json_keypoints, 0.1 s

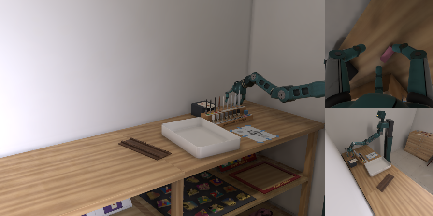R 754 240 46, 27 23 -93, -72 -60 -36, 73, tips 0 -45 152, 39 22 152, -39 23 152. Base. Camera -1416 1217 747, 93 -22 -30, -23 -97 0
{"arm": {"points": [721.0, 212.5, 158.3, 786.9, 268.2, 62.8, 720.2, 212.3, 29.6], "thumb": [0.0, -44.8, 152.3], "index": [38.7, 22.3, 152.3], "middle": [-39.1, 22.6, 152.4]}, "base": [0.0, 0.0, 0.000]}

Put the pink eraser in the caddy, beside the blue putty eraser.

{"arm": {"points": [721.2, 212.6, 154.5, 787.1, 268.3, 59.0, 720.4, 212.4, 25.8], "thumb": [0.0, -44.4, 152.3], "index": [38.8, 22.6, 152.4], "middle": [-38.7, 22.0, 152.4]}}
